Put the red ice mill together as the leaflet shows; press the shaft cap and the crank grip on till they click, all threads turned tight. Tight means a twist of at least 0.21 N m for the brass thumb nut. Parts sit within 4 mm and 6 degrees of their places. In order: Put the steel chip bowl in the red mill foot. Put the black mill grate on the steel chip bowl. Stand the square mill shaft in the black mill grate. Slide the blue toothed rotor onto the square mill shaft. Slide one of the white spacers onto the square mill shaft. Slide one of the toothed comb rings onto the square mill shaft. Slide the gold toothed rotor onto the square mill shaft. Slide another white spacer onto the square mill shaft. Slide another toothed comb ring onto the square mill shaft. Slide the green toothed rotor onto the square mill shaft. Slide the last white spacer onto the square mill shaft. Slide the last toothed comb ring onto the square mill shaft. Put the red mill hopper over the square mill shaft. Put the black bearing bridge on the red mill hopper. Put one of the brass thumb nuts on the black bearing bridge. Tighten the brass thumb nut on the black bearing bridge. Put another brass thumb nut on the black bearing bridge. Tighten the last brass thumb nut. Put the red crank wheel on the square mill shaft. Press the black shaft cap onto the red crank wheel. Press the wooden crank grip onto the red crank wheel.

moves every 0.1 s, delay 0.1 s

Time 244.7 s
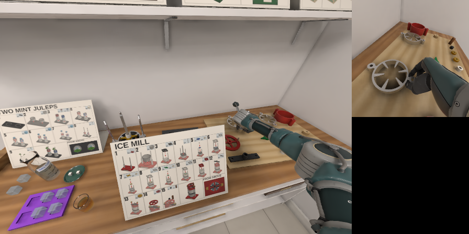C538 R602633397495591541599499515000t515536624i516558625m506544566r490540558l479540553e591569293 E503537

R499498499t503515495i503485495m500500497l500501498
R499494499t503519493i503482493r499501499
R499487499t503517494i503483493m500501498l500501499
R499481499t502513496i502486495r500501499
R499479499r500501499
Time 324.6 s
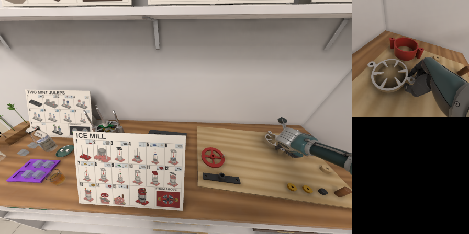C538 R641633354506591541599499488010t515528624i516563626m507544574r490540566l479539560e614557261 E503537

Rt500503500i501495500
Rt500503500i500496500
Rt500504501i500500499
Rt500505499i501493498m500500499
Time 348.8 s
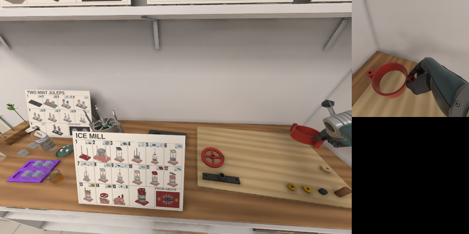C538 R669606350505591541599499488000t512536623i516557625m506545563r490543556l478542551e617556253 E503537

R446474506501495500500
R445475506501495500500
R444475506501495500500
R444475506501495500500
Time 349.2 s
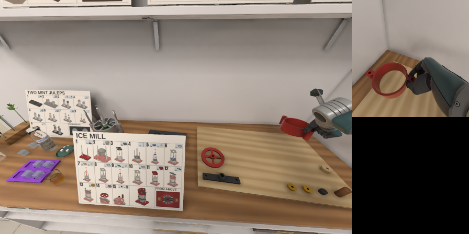C538 R649595352503591542600499494000t512536623i516557625m506545563r490543556l478542551e618553250 E503537

R444477507501494501500
R444478507501493501500
R443478507502493501500e496490511
R443479507502492500500
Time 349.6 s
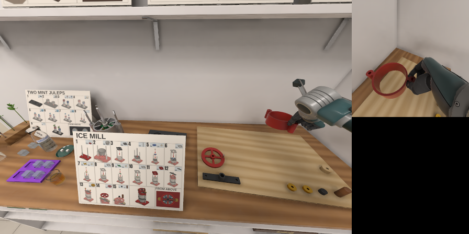C538 R627585355500590543600499502000t512536623i516557625m506545563r490543556l478542551e617552253 E503537

R443479508501492500500
R443481508501491501500
R443482508501491501500
R444483508502491501500
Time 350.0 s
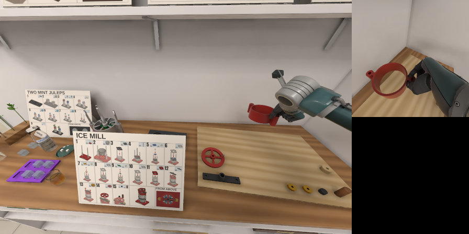C538 R604577359495590544599499513000t512536623i516557625m506545563r490543556l478542551e614548260 E503537

R443483508502490501500e488488522
R443483508502490501500
R443483507502489500500
R443484507501489500500
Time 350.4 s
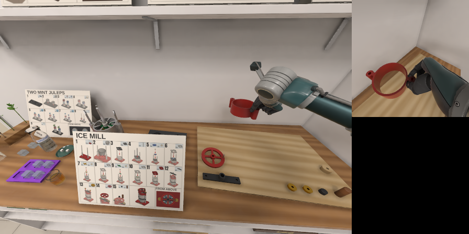C538 R581571362488589544596500526000t511536623i516557625m506545563r490543556l478542551e610543269 E503537

R443485506501489501500e482489524
R443485506502489501500e481487523
R443485505502489501500e480488522
R443485504502489501500e478490523
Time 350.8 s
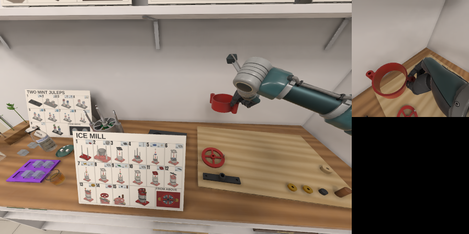C538 R557565365482589543591499541000t511536623i516557625m506545563r490543556l478542551e602538279 E503537

R443486504502488502500t507531485i506469482e477491522
R443486504502488502500e476490521
R443486504502488501500
R442486503501487501500
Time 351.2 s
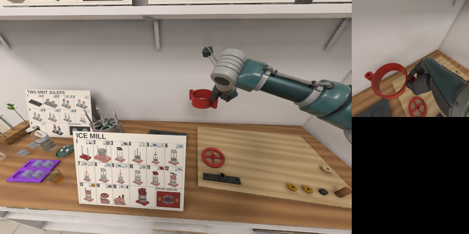C538 R534560367474588541583500555000t510536623i517557625m506545563r490543556l478542551e592534288 E503537

R442487502501487502500t512531485i505470483
R443488502502487502500e472494518
R442488501502487502500e471493516
R442489499501487502500e469493516
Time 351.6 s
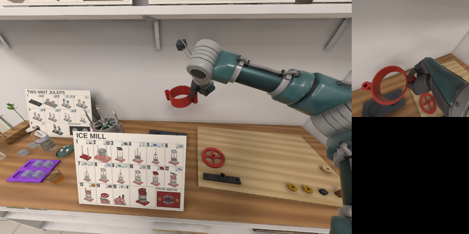C538 R511555369466587536572500569000t506537622i517555624m506545563r490543556l478542551e581531296 E503537

R442489498501487502500t515531485i505471484e469495515
R442489497502486502500e469497514
R442491496502486502500e468498512
R442491495501486502500e467499511
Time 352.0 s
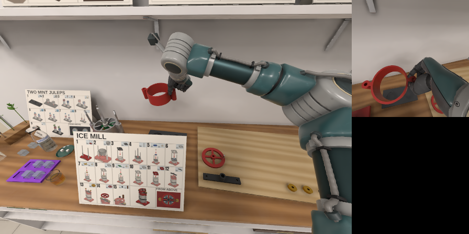C538 R487551368458586530558500582000t507537623i517556625m506545563r490543556l478542551e567528303 E503537

R442491494501486502500t516531485i505471484e466499510
R442491494501485502500e466500509
R443493493501485503500e465501508
R443493493501485503500e464503507
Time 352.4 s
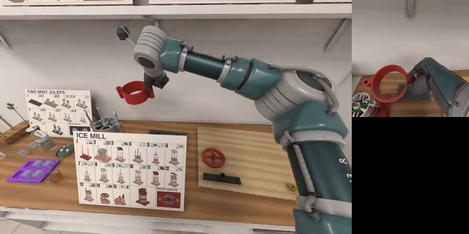C538 R463548366452585521540500592000t508537623i517556625m506545563r490543556l478542551e553527307 E503537

R442493492501486503500e461502505
R442493492501486502500
R444496492501486502500e461500500
R449502493501487502500e465493496
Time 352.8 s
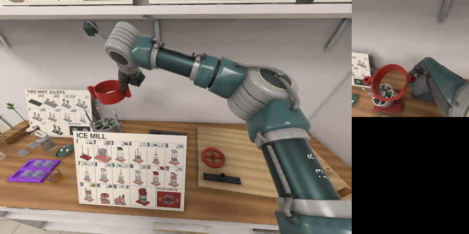C538 R439545363447584511520500598000t509537623i517556625m506545563r490543556l478542551e537527308 E503537

R463512496501490502500t515532484e477493496
R478520498501494502500e489503500
R492524499e498510504
R499521500e502511504
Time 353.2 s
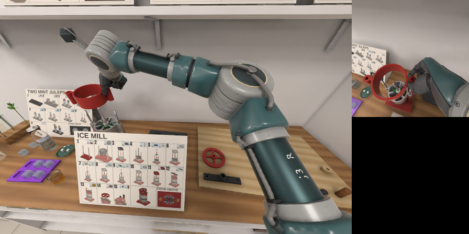C538 R423550361444583504506499600000t510536623i517556625m506545563r490543556l478542551e527526307 E503537

R502511500e503507503
R502503499500500501500e501504502
R501499498e501501501
hold
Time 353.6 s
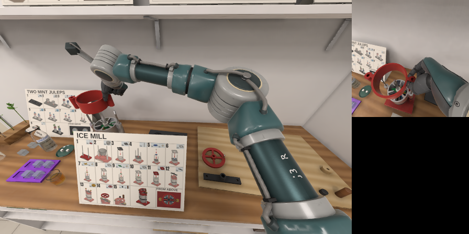C538 R423556361444583504505499600000t511536623i517557625m506545563r490543556l478542551e527528308 E503537

hold
R501499499499500501500
hold
R500498499500500501500
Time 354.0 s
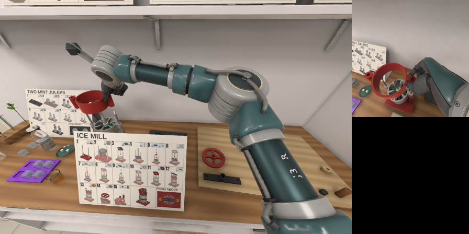C538 R423556361444583503505500600000t511536623i517557625m506545563r490543556l478542551e527528308 E503537

R500498498
hold
hold
hold
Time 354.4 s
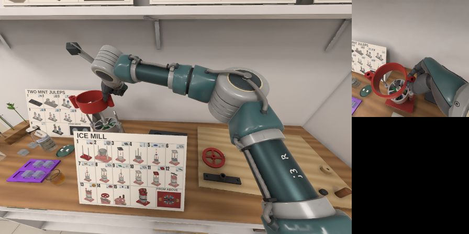C538 R423556361444582503505500600000t512536623i517557625m506545563r490543556l478542551e527528308 E503537

hold
R501499499
R502499499
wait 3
R500501499499502500500
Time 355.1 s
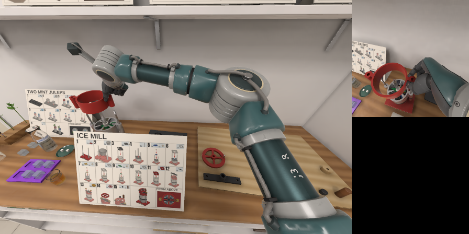C538 R423556361444582503505500600000t512536623i517557625m506545563r490543556l478542551e527528308 E503537

R500504499498505499500
R499507499496508498500
R499508499495510497500
R499508499495509497500
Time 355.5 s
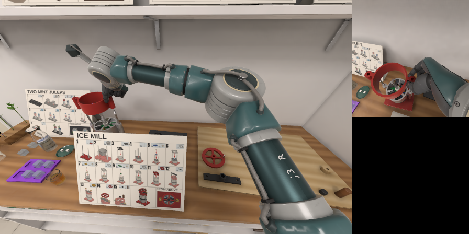C538 R423559362446584504513503599000t512536623i517557625m506545563r490543556l478542551e525528308 E503537

R499505499497507498500
R500502499
hold
R501499498500501501500
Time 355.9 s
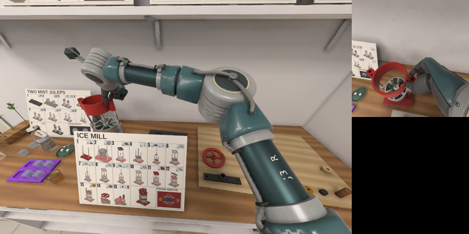C538 R423561362449586505521507597000t514536623i517557625m506545563r490543556l478542551e520528307 E503537

hold
hold
hold
R501498499502497500500
R501497499504494500500
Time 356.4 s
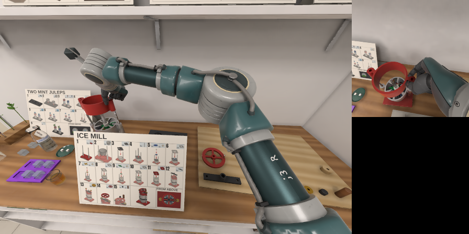C538 R423561362449586506522507597000t514536623i517557625m506545563r490543556l478542551e520528307 E503537

R502498499505492500500
R501498499504493501500
Rt509532484
R500498499501499501500
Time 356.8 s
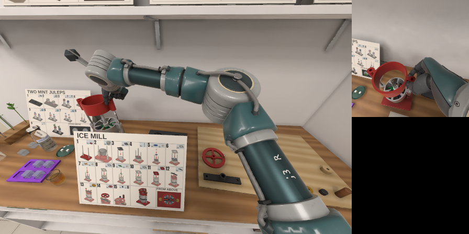C538 R423561362449586506513501599000t514536623i517557625m506545563r490543556l478542551e523529308 E503537

hold
hold
hold
R501500499
R501502499
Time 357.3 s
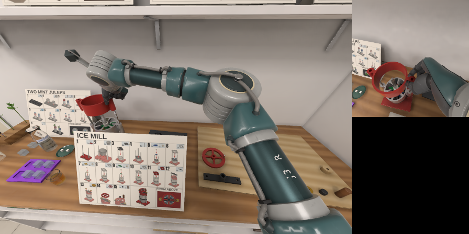C538 R423561362449586506512501599000t514536623i517557625m506545563r490543556l478542551e523529308 E503537

R501504498500499500500
R501505498
R501506499t508531484
R501506499e500502501
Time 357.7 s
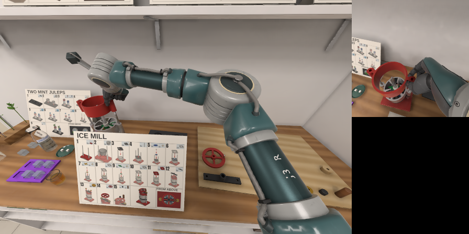C538 R423563362449586505511501599000t514536623i517557625m506545563r490543556l478542551e524530308 E503537

Re500499500
hold
R500498498
hold
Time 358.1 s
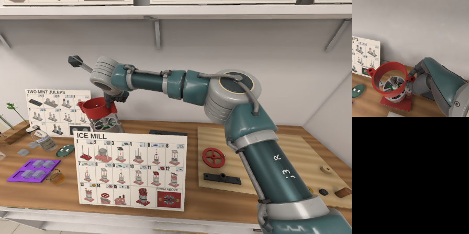C538 R423565362449586505511501599000t514536623i517557625m506545563r490543556l478542551e524529308 E503537

hold
R500506498
R500514498501501501500
R500524499t507531485i506469483
R501528499e501525508
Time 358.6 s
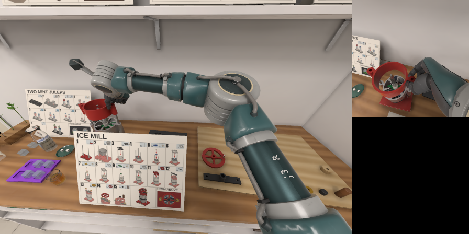C538 R423567362449586506512500599000t514536623i516557625m506545563r490543556l478542551e524531309 E503537

R499531499e499528508
R500527500
R501517499
R501510499
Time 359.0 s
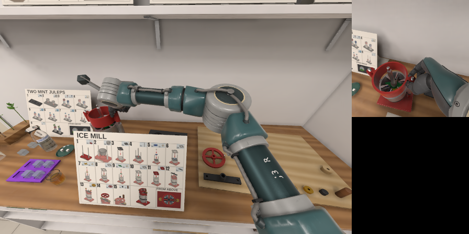C538 R423579362449586506512500599000t513536623i516557625m506545563r490543556l478542551e525539311 E503537

hold
R501500499
hold
Rt506531485
hold
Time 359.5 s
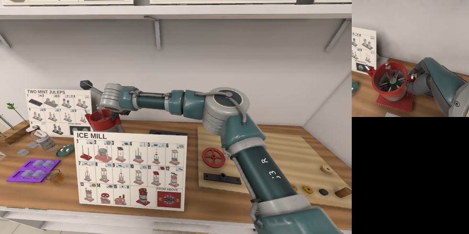C538 R423582362449586506512500599000t513536623i516557625m506545563r490543556l478542551e525541311 E503537

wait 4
R501499499500500500500t503517494i503483493
Rt500501500i500499500
Rt500499500i500501500
Rt501499500i500502500
Rt501499499i500502499
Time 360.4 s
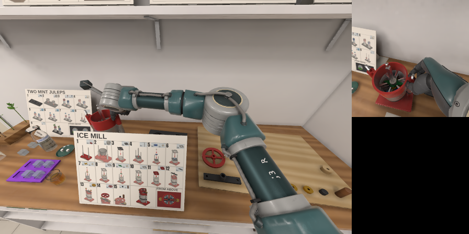C538 R423582362449586506512500599003t512534624i516558626m506545563r490543556l478542551e525541311 E503537

Rt501498499i500502499
Rt501492500i499508500m500498503r500500503l501498502
Rt502490500i499510500m500499504r500499504l501498503
Rt501493501i499508500m500499507r500498507l500498506
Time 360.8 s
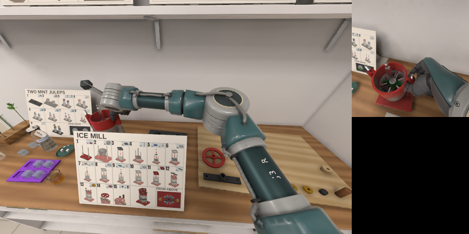C538 R423582362449586506512500599008t513531623i516562625m506545563r490543557l478541551e525541312 E503537

R500500499t501498501i500502500l500499505
R504497499r499500503l500499503
R510493499500499499500m500500502r500500502l500500502
R524494499500499498500m500500502r500500502l500500502
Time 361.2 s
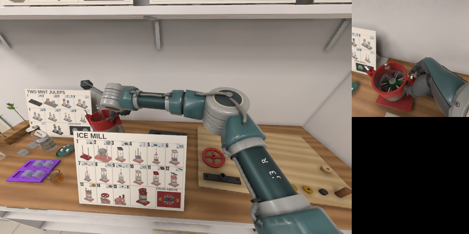C538 R424582362449586506512500599017t514524624i515570625m506543570r490541563l478539557e525541312 E503537

R541502499500498497500m500500502e537498502
R553509500500497497500m500500502e551499500
R557512500500496497500m500500502r500499501e553502498
R557512499500496496500m500500502e552504495
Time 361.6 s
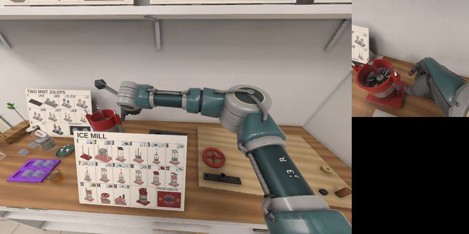C538 R438582362452587505510500600017t515524624i515569625m506543572r490541565l478539559e539539312 E503537

R556512499500497496500e550506492
R556511499500497496500e548506489
R556512500500497496500e547505486
R555512500500497496500e544505484
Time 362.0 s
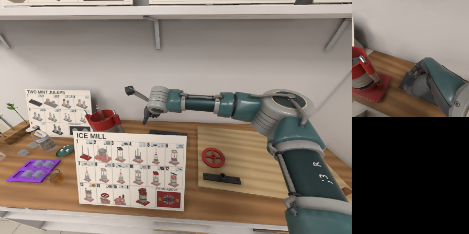C538 R462587362456590503505499600017t515524624i515569625m506543574r490540566l478539559e560541309 E503537

R554512500500497496500e544506481
R548510500500497496500e537507482
R537508500500497497500e527504485
R522505499
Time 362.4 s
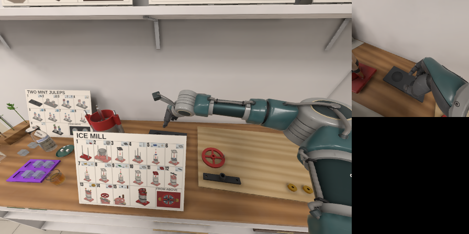C538 R484592363460592502501499600017t515524624i515569625m506543574r490540566l478539559e578543302 E503537

hold
R501500499
hold
hold
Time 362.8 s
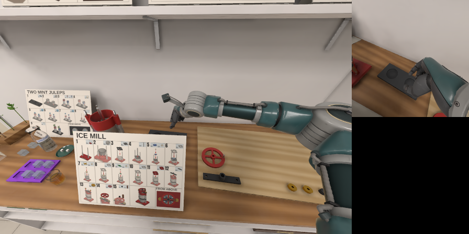C538 R490593363462592501499499600017t515524624i515569625m506543574r490540566l478539559e582544299 E503537

hold
hold
R498499499
R497499499
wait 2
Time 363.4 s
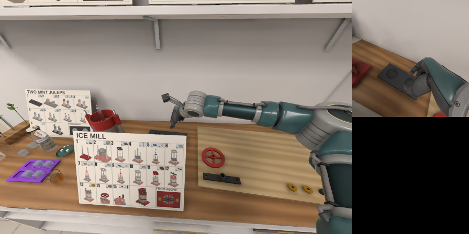C538 R490593363462592501499499600017t515524624i515569625m506543574r490540566l478539559e582544299 E503537

R499500499
B500501499
B499509495
B499524487
R497500499500500499500 B498541477
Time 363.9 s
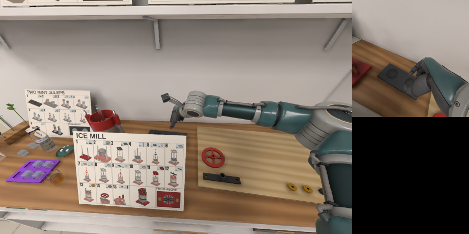C538 R489593363461592501499499600017t515524624i515569625m506543574r490540566l478539559e581544299 E503537

B498553470
B497558468
B498555469
B498546474
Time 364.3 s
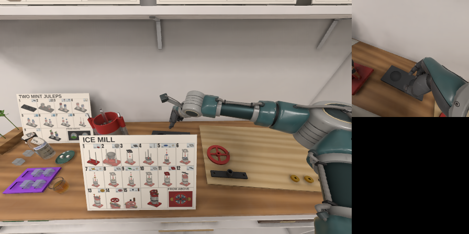C538 R489593363462593501499499600017t515524624i515569625m506543574r490540566l478539559e581543300 E503537

B499531482
B499515491
B499510494
B496519488
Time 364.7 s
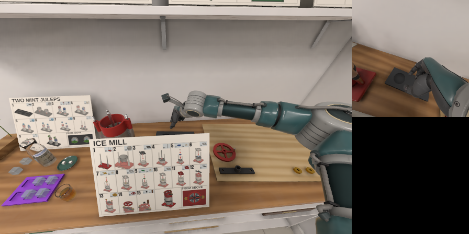C538 R490594363462593501499499600017t515524624i515569625m506543574r490540566l478539559e584544299 E503537

B493536479
B491550472
B490557469
B490556469
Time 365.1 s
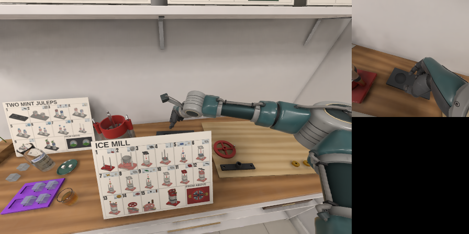C538 R488593362462592501499499600017t515524624i515569625m506543574r490540566l478539559e580543300 E503537

B492548472
B494534480
B497517489
hold
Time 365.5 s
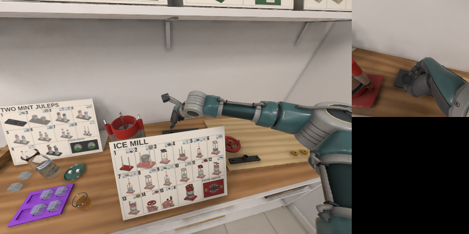C538 R490593363462593501499499600017t515524624i515569625m506543574r490540566l478539559e583544300 E503537

hold
hold
hold
hold
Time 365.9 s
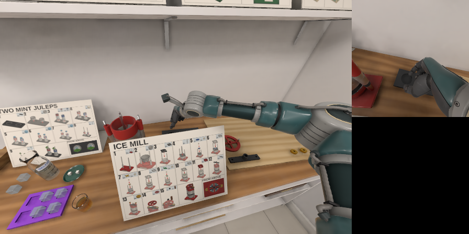C538 R490594363462592501499499600017t515524624i515569625m506543574r490540566l478539559e582544299 E503537

hold
R499499499
hold
hold
